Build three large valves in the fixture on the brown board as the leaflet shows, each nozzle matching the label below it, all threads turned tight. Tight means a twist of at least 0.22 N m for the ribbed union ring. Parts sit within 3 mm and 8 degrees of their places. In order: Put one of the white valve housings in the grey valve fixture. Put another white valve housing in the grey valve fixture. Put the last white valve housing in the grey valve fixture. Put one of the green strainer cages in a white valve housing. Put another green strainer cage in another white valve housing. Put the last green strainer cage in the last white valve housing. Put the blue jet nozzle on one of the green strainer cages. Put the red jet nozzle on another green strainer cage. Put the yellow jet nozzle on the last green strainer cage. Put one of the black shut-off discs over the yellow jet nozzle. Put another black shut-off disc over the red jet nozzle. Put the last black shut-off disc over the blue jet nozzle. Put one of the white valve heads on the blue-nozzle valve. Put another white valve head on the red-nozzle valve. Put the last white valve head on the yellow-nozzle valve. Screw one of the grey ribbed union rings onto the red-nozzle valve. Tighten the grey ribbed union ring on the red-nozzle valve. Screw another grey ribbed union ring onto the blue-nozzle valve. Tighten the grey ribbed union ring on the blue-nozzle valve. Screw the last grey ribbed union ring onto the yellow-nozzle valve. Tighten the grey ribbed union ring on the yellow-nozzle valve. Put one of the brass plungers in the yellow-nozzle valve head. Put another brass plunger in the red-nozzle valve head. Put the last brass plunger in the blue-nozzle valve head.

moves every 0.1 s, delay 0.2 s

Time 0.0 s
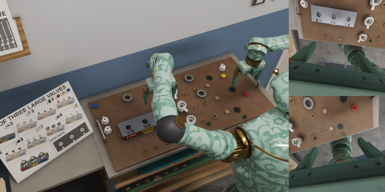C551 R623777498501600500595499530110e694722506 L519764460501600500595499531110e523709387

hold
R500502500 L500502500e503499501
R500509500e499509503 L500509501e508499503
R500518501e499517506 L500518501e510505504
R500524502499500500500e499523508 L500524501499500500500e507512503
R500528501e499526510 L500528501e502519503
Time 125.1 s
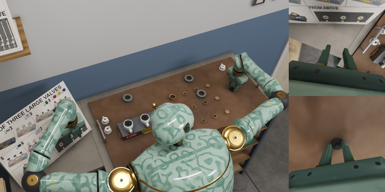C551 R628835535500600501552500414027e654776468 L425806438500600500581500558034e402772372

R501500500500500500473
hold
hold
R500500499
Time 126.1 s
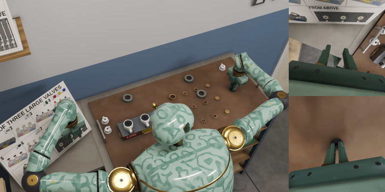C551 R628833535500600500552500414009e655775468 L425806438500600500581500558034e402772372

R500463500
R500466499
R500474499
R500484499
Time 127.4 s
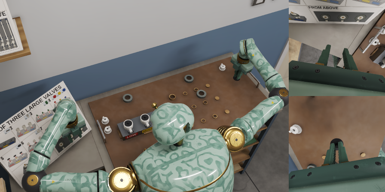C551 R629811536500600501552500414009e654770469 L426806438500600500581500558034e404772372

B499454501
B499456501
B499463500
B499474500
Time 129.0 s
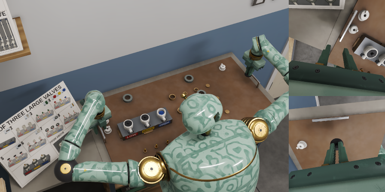C551 R643811541501600501552500414009e680770480 L453806449500600500581500558034e430772383

R452500476
R452500476
R452500476e482488515
R451501475
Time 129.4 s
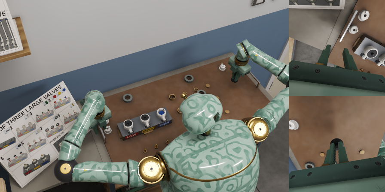C551 R622811531501600501552500414009e676768484 L453806449500600500581500558034e430772383

R451501476
R451501476499500502500
R451500476
R452500476
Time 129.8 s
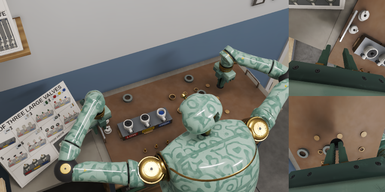C551 R602811521501600501552500414009e667763492 L453806449500600500581500558034e430772383

R451501475
R451501476
R452501476
R452501476
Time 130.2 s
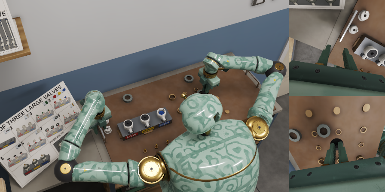C551 R581812511501600501552500414009e652760501 L453806449500600500581500558034e430772383

R451501476
R451501476
R451501476499500501500
R452502476
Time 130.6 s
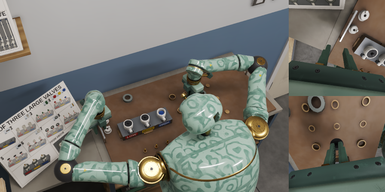C551 R560812501501600501552500414009e631758507 L453806449500600500581500558034e430772383

R453502476
R457502478
R462502481
R472502486
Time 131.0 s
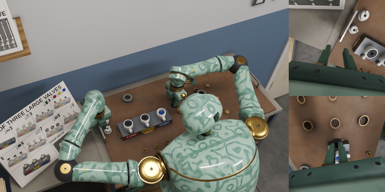C551 R539813491501600500552500414009e609758508 L453806449500600500581500558034e430772383

R482501491
R491500496
hold
hold
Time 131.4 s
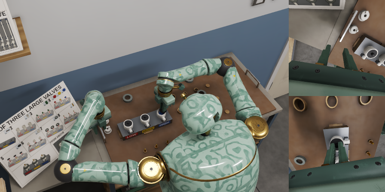C551 R527814485500600500552500414009e596759505 L453806449500600500581500558034e430772383

hold
R500501499
R499503499
R499504499
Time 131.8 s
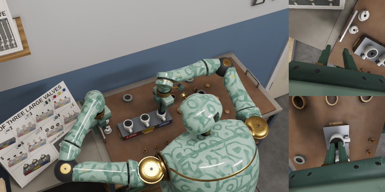C551 R526814485500600500552500414009e595759505 L453806449500600500581500558034e430772383

R500504499
R501504499
R500504500
R500503500
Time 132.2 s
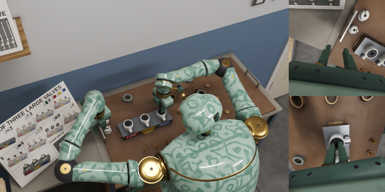C551 R525816485500600500552500414009e595760505 L453806449500600500581500558034e430772383

hold
hold
R500500500500500500510
hold
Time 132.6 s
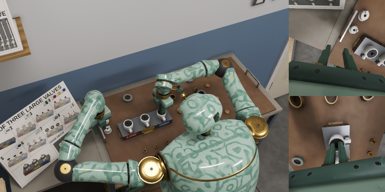C551 R525817485500600500552500414009e594760505 L453806449500600500581500558034e430772383

hold
R501500499
hold
hold
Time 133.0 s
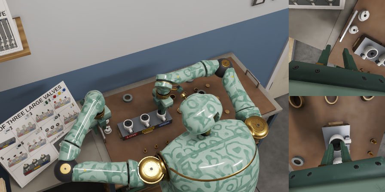C551 R525818485500600500552500414019e594761505 L453806449500600500581500558034e430772383

hold
R500490500
R503481502
R514481513
R527487526500500500528
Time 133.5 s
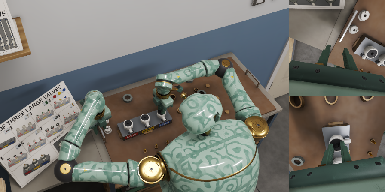C551 R525816485500600500552500414019e595760505 L453806449500600500581500558034e430772383

R534493534
R537497535
R537499535
R537501536
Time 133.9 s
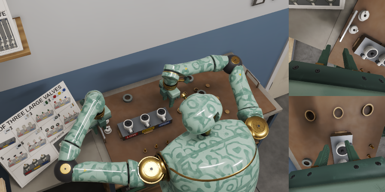C551 R535810495500600500552500414047e606756507 L453806449500600500581500558034e430772383

R537503536
R537504536
R537504536
R536504536
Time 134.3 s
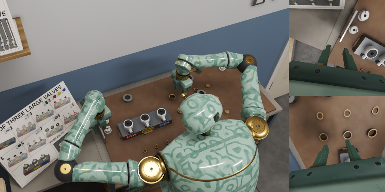C551 R551811510500600499552500414047e624757508 L453806449500600500581500558034e430772383

R537505536
R537506536
R536506536
R537506536
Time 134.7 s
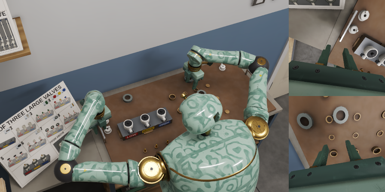C551 R568813526500600499552500414047e637759506 L453806449500600500581500558034e430772383

R537506536
R537507536
R536507536
R536507536
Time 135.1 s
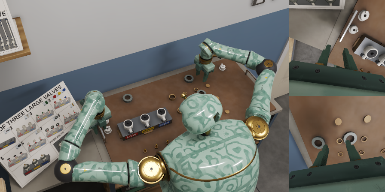C551 R584816541500600499552499414047e645761504 L453806449500600500581500558034e430772383

R536507536
R536508536
R536508535
R535508535
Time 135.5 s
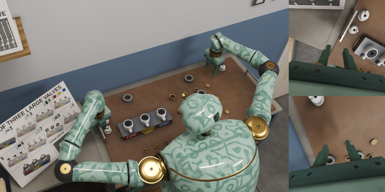C551 R598819555500600499552499414047e648764504 L453806449500600500581500558034e430772383

R532507532
R527506528
R520505521
R512503513
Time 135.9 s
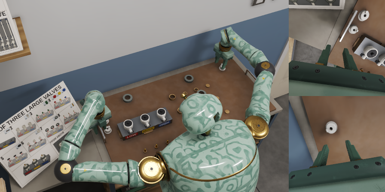C551 R615823572499600499552499414047e644767506 L453806449500600500581500558034e430772383

R505501506
R501500502
R500499501501501500500
R500499500
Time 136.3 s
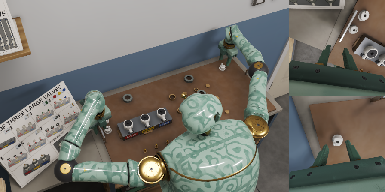C551 R622825578500600499552499414047e639769508 L453806449500600500581500558034e430772383

hold
hold
R498503497
R498507495
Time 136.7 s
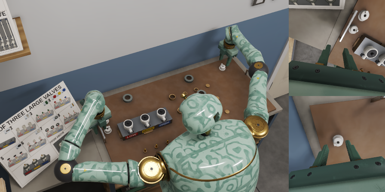C551 R622825578500600500551500414047e639769508 L453806449500600500581500558034e430772383

R499512497
R500514499
R500514499
R500512499
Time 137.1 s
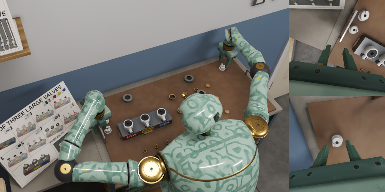C551 R621828577500600500551500414047e641770508 L453806449500600500581500558034e430772383

R500508500
R500505500
R500502500
hold
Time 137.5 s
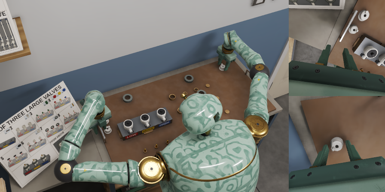C551 R621833577500600500551500414047e641773508 L453806449500600500581500558034e430772383

hold
R500499499500500499460
R500499499500500499460
R500499500501500500461
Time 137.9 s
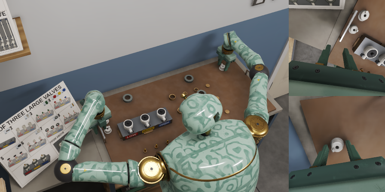C551 R621834577500600500551500414047e641773508 L453806449500600500581500558034e430772383

R501500500
hold
hold
hold
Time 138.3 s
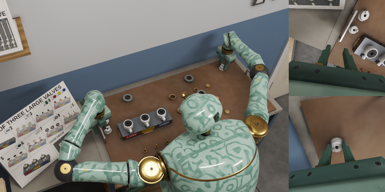C551 R621834577500600501551500414029e641773508 L453806449500600500581500558034e430772383

R497492496500502500500
R492484492500505500500
R485480484500510500500
R477481476499514500500
R472483471499516501500
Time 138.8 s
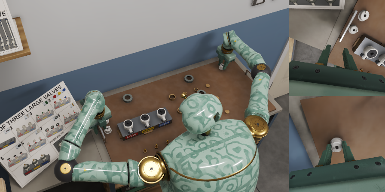C551 R619831576500600501548500412029e643771507 L453806449500600500581500558034e430772383

R469485468499517501500
R468487467499518501500
R467488467500518500500
R467490467499518500500
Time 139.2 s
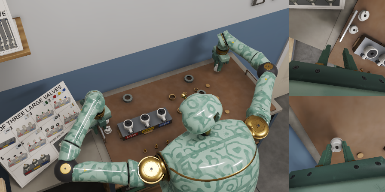C551 R608824564500600500526500404029e648767504 L453806449500600500581500558034e430772383

R466490466499518501500
R467491466499518501500
R467492467499517500500
R466493466499518500500
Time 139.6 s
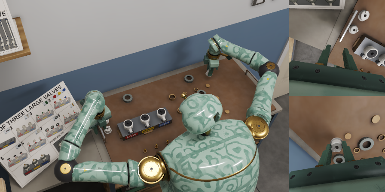C551 R593819550500600501499501400029e648764504 L453806449500600500581500558034e430772383

R466494466500518501500
R467494466500517501500
R467494466499517501500e480495505
R467495466499518500500
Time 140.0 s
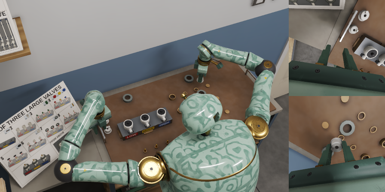C551 R579816536500600501473501404029e644763505 L453806449500600500581500558034e430772383

R467495467500518500500
R467496467500518501500
R467496467499518501500
R467496466499518501500
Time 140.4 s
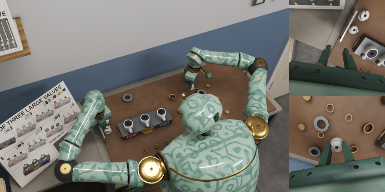C551 R564814522501600501448501414029e634762507 L453806449500600500581500558034e430772383

R467496466499518500500
R467497467499517500500
R467497467500517501500
R467498466500518501500
